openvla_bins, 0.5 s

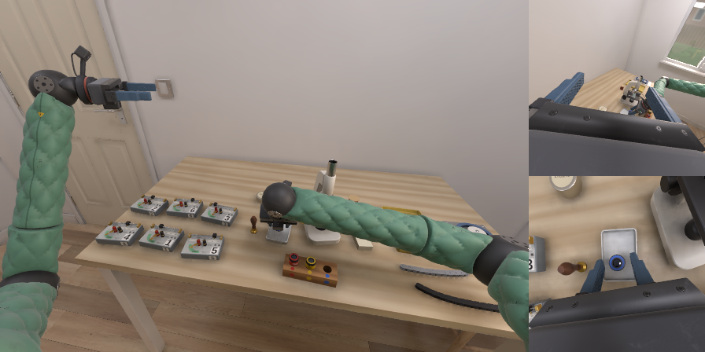R 49 162 733, 6 49 87, 99 5 -10, 46. L -318 -233 592, 95 -10 30, 30 51 -80, 110. Camera 573, 0 -86 -52

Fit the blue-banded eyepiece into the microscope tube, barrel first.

128 132 132 128 128 128 14 128 128 128 128 128 128 255
